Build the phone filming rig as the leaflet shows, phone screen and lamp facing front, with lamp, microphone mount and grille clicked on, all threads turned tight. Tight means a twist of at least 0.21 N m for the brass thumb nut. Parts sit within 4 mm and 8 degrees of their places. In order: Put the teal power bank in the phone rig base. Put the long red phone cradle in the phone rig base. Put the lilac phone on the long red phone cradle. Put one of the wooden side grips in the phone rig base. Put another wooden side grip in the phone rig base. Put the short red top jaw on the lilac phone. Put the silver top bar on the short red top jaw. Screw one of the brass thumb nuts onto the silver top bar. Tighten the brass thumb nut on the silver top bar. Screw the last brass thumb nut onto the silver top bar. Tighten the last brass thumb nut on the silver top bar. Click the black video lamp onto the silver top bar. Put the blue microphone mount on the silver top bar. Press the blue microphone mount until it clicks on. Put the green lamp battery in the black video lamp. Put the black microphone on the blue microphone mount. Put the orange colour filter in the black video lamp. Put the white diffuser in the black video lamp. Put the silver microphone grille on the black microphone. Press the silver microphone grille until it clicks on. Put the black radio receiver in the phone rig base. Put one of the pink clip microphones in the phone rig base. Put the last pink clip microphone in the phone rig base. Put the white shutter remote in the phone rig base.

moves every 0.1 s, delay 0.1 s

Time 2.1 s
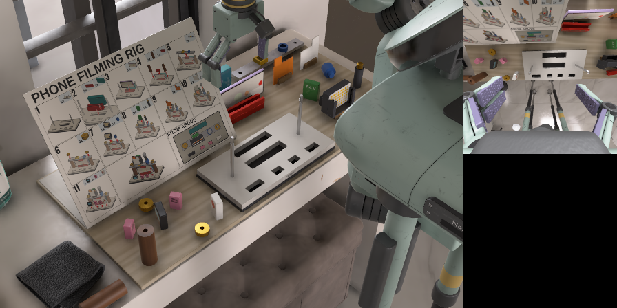C542 R502688518500600500576500565120e583663532

hold
R500497500
R500490500e500491500
R500482500e500482500
R500476500e500476500
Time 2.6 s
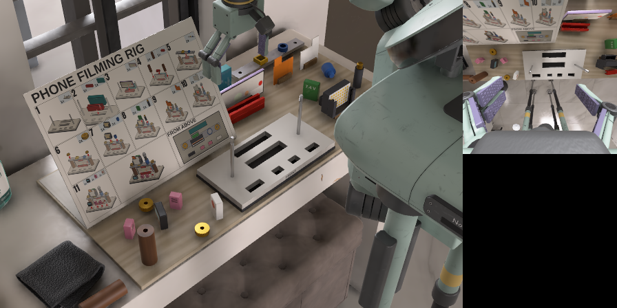C542 R502685519500600500576500565120e583662532

R500478500e500477500
R500483500e501481501
R500492500e501489501
R500498500
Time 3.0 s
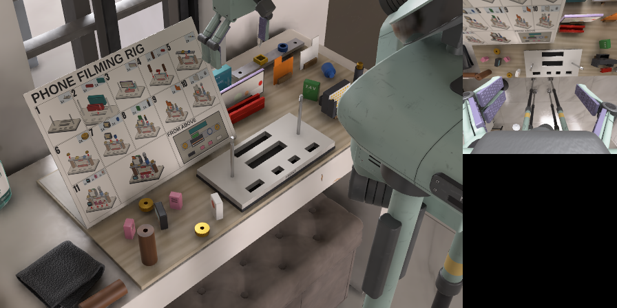C542 R502677518500600500576500565120e583653532

hold
hold
hold
hold
B498496500
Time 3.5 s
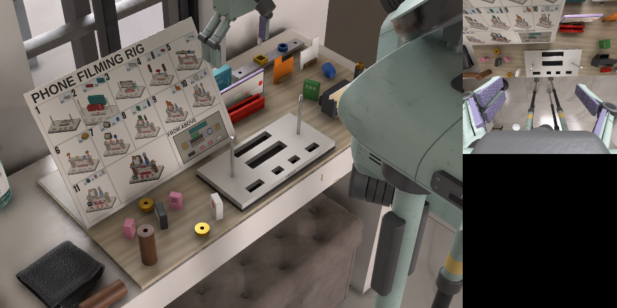C542 R502677518500600500576500565120e584652532

B494489500
B488479500
B483471500
B480466500
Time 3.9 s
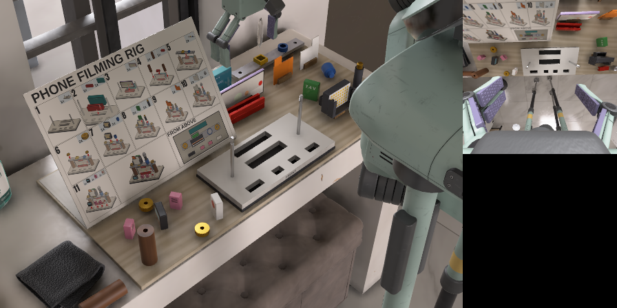C542 R508677520500600500576500565120e588652533

B479463500
B479462500
B479462501
B481466500
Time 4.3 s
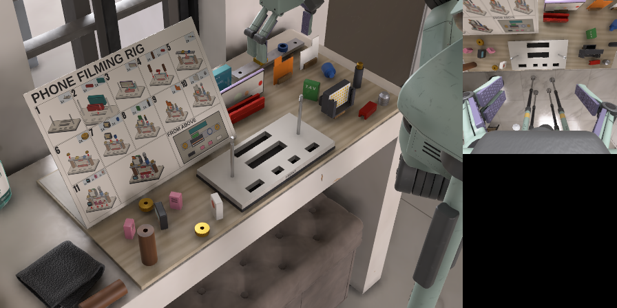C542 R523677523500600500576500565120e605652536

B483471500
B488480500
B493488500
hold
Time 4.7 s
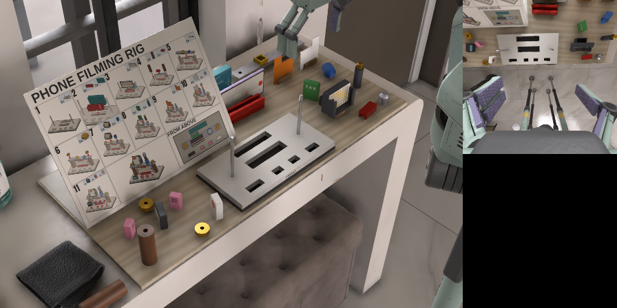C542 R538677525500600500576500565120e619652539

hold
hold
hold
hold
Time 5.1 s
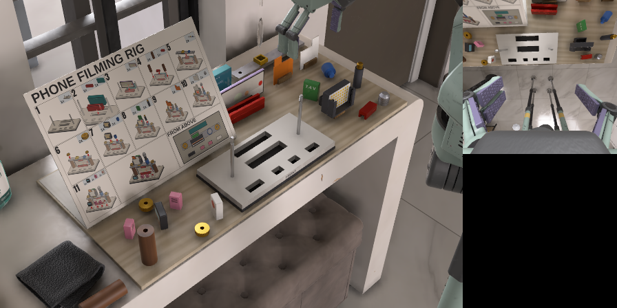C542 R538677526500600500576500565120e620652539

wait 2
B502498500
B509492500
B519482500
B529472500
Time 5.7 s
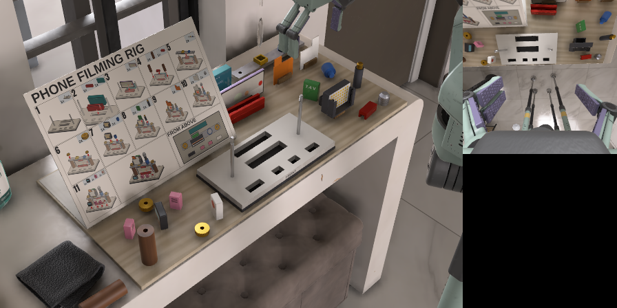C542 R538676527500600500576500565120e620652541

B534467500
B535466500
B531470500
B525476500
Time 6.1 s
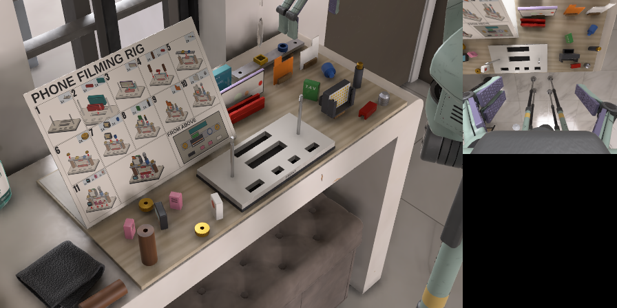C542 R539677545500600500576500565120e621652559

B515486500
hold
hold
hold
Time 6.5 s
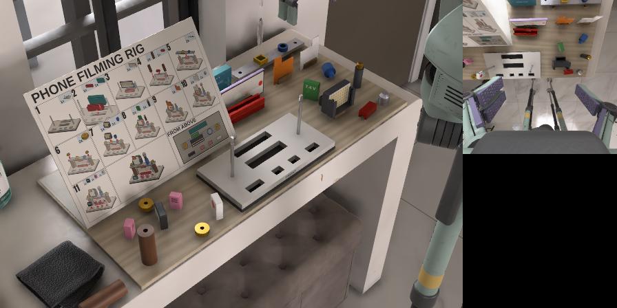C542 R540677556500600500576500565120e621652569

hold
hold
hold
hold
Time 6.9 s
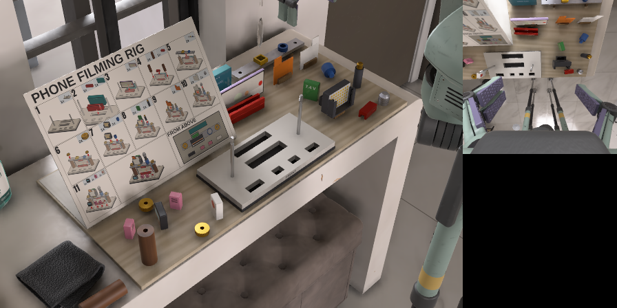C542 R540677555500600500576500565120e621652568

R495505504500514500460
R489510507500528500460e494500501
R486512509500534500460e489506507
R486513509500535500460e488507508
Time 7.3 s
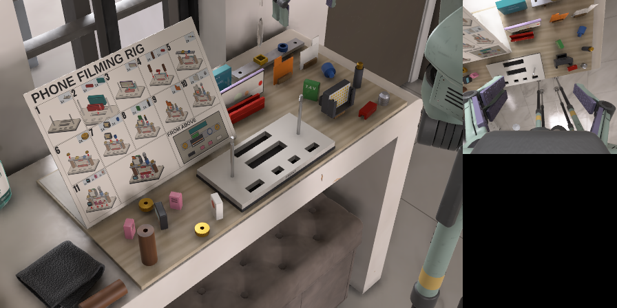C542 R538678556500600500587500550116e621651568

R487512510500535500460e490506506
R487512509500535500460e490505504
R486512509500535500460e490506505
R486512508501535500460e490505505
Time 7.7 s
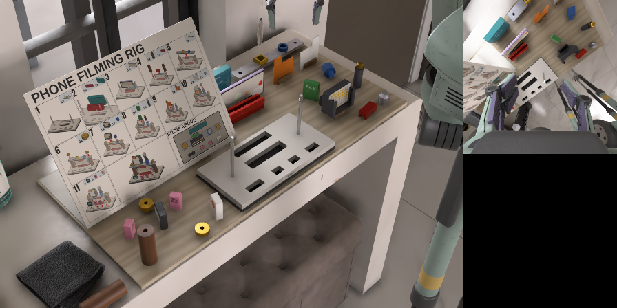C542 R531684561501600500600499496077e616654571

R486512509501535501468e490507506
R486512509500535501500e490507505
R487512509500534500500e491504503
R487512509500535500500e489507505
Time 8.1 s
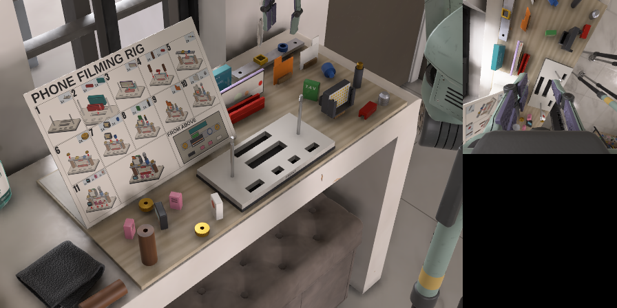C542 R526689564500600500586500448041e611656573

R486512509501535500500e490504503
R486513509500535501500e489506504
R486512509500535500500e489507504
R487512509500535500500e490503502
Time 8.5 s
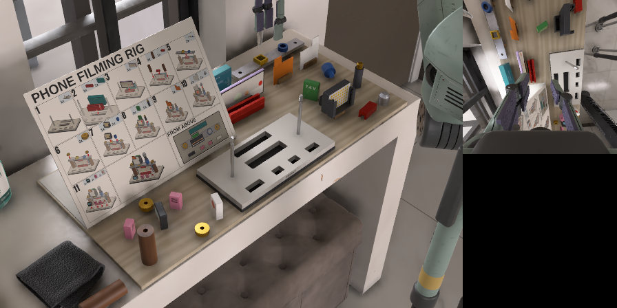C542 R520694568500600500551500414041e607658574

R486512509501535500500e490504502
R486512509501536501500e489507504
R486512509500535501500e490505503
R487512509500535500500e491498499
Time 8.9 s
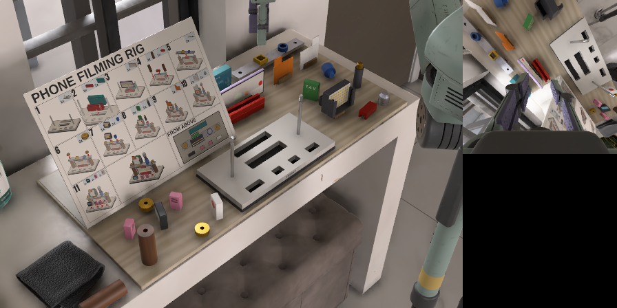C542 R514699572500600500502500400041e602661576

R487512508500535500500e489503501
R486512509501535500500e488509503
R486512509501535500500e489507502
R487512509500535500500
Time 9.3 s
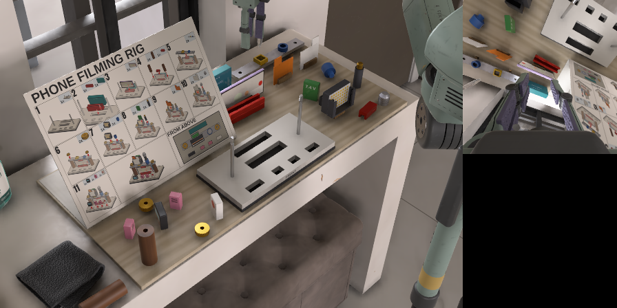C542 R509704575500600500455500411041e597662576

R487512509500535501500e490504501
R487512509500535501500e488509503
R486513509500535500500e487509502
R486512509501534500500e488502499
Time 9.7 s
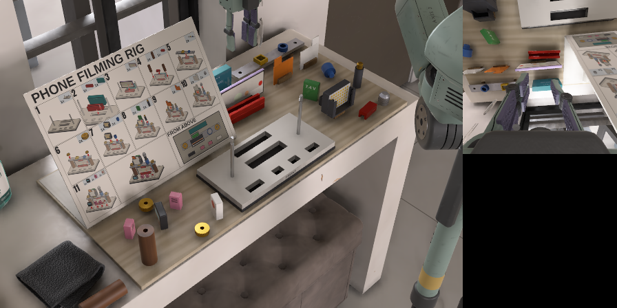C542 R503710579500600499417500444041e593665577

R486512509501534500500e489500498
R486512509500536500500
R487512508500535500500
R487512509501535501500e488507501
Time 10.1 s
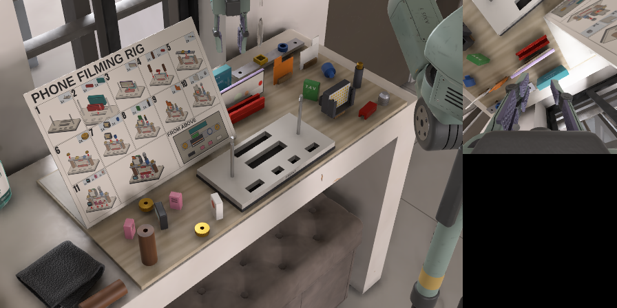C542 R497715583501600499400500490041e587666576

R487513509501534501500e488513503
R487514509500533500500e487512502
R487515508500532500500
R488515507500531500500
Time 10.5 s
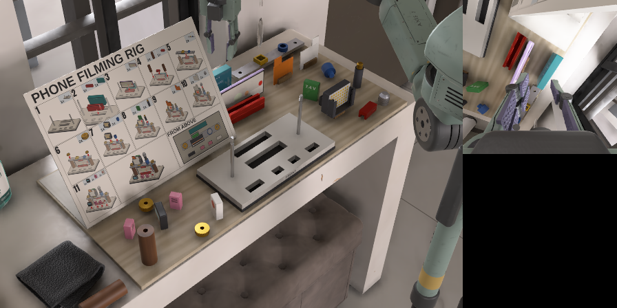C542 R492720586500600500407500538041e582669577

R489517507500529500500
R490519507501525500500
R493522504501516500500
R496523502500509501500
